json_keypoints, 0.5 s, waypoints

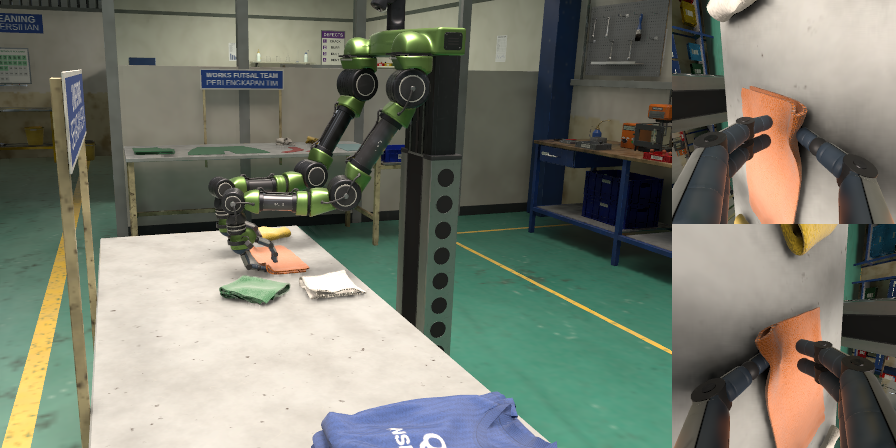R 502 -118 832, -71 0 -71, -71 1 71, 27, tips 0 -22 146, 12 21 147, -12 21 146. L 500 111 832, -71 0 -71, 71 0 -71, 26, tips 0 22 145, 12 -21 147, -12 -21 146. Base. Camera 934 2051 1441, -31 -92 -23, -95 32 1
{"right": {"points": [586.8, -117.4, 917.4, 518.5, -117.9, 816.0, 485.6, -117.3, 848.9], "thumb": [0.0, -22.3, 145.7], "index": [11.5, 21.1, 146.6], "middle": [-11.5, 21.5, 146.3]}, "left": {"points": [585.1, 111.7, 917.0, 516.7, 111.6, 815.8, 484.0, 111.4, 848.5], "thumb": [0.0, 22.4, 145.4], "index": [11.5, -20.8, 146.6], "middle": [-11.5, -21.2, 146.3]}, "base": [0.0, 0.0, 0.000]}

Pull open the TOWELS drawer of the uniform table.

{"right": {"points": [626.5, -125.3, 1000.7, 590.2, -125.8, 884.0, 549.5, -123.9, 905.8], "thumb": [0.0, -22.9, 145.7], "index": [11.5, 21.8, 146.9], "middle": [-11.5, 22.0, 146.7]}, "left": {"points": [625.8, 127.6, 999.8, 588.2, 129.6, 883.5, 547.6, 124.1, 905.9], "thumb": [0.0, 22.3, 145.4], "index": [11.5, -20.7, 146.6], "middle": [-11.5, -21.9, 146.4]}, "base": [0.0, 0.1, 0.000]}
